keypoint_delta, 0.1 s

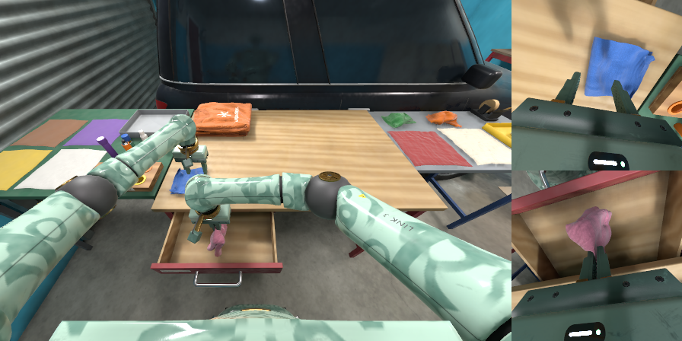R -132 559 238, 0 100 0, -100 0 0, 4. L -238 520 454, -4 100 0, -100 -4 0, 57. Base. Head 0 49. Camera 1396, 0 75 66, 100 0 0

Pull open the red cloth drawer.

R506510501495501499504501499 L500500500 B500500500 E500499
